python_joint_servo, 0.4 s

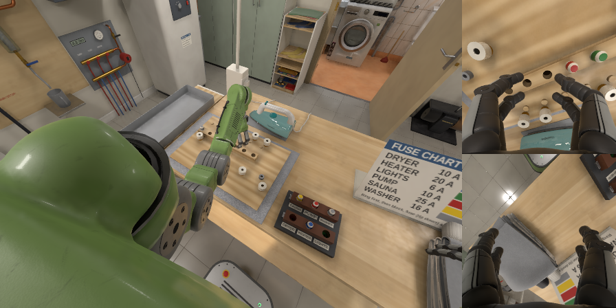R joints 29 -7 88 35 113 156 29, 469 -413 205, 0 1 -100, 58 81 1, 126, tips 18 -74 147, 18 74 147, -18 74 147, -18 -74 147. L joints 20 29 23 56 127 139 -5, 585 378 97, -1 -1 -100, 38 93 -1, 49, tips 18 33 147, 18 -33 147, -18 -33 146, -18 32 146. Torso joints 814. Base. Head 37 53. Camera 94 45 767, 48 37 -80, 60 -80 0
right.servo_j([0.514, -0.123, 1.536, 0.611, 1.979, 2.727, 0.511])
right.gripper.move(0.126)
right.move_thumb(0.018, -0.074, 0.147)
right.move_index(0.018, 0.074, 0.147)
right.move_middle(-0.018, 0.074, 0.147)
right.move_ring(-0.018, -0.074, 0.147)
left.servo_j([0.346, 0.505, 0.396, 0.980, 2.217, 2.426, -0.088])
left.gripper.move(0.049)
left.move_thumb(0.018, 0.033, 0.147)
left.move_index(0.018, -0.033, 0.147)
left.move_middle(-0.018, -0.033, 0.146)
left.move_ring(-0.018, 0.032, 0.146)
torso.move(0.814)
base.move(0.000, 0.000, 0.000)
head.move(0.648, 0.920)

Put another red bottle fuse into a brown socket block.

right.servo_j([0.515, -0.123, 1.537, 0.610, 1.978, 2.728, 0.510])
left.servo_j([0.440, 0.735, 0.213, 0.809, 2.371, 2.191, -0.024])
left.gripper.move(0.050)
left.move_middle(-0.018, -0.032, 0.146)
head.move(0.647, 0.920)
